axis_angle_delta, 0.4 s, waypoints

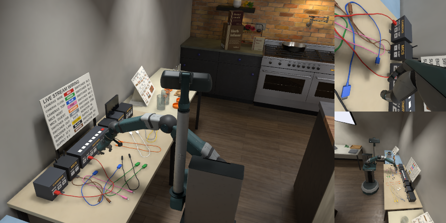R 175 705 982, 50 5 -86, -56 78 -28, 16, tips 16 25 124, 16 69 125, 6 43 74. Base. Camera -1059 -38 2043, 85 24 -48, 29 -96 3

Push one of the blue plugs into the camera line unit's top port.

position: -0.1 -0.1 0.1; rotation: 0.35 -0.06 0.93 0.2; thumb: 0.0 0.0 0.0; index: 0.0 0.0 0.0; middle: 0.0 0.0 0.0
base: -9.2 0.4 -5.1
